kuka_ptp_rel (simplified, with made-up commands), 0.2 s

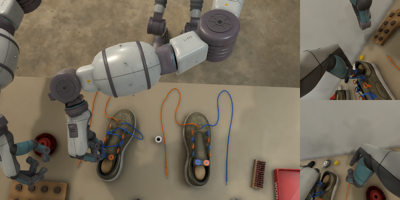R joints 131 47 -81 59 -69 60 -149, 1000 -324 176, -5 69 -72, 98 -9 -15, 3, tips 24 41 133, 27 76 135, 8 54 93. L joints 139 -6 -95 60 45 -93 57, 941 -174 161, 20 50 -84, -97 1 -23, 0, tips 20 -48 153, 25 -68 155, 9 -55 79. Torso joints 248. Base. Camera 980 5 1023, -27 -6 -96, -16 99 -1

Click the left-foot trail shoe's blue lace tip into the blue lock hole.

R: PTP_REL {A1 0.02, A2 -0.06, A3 0.01, A4 -0.13, A5 0.03, A6 0.05, A7 -0.06}
L: PTP_REL {A1 -0.02, A2 -0.09, A3 -0.03, A4 -0.20, A5 0.00, A6 0.10, A7 -0.07}
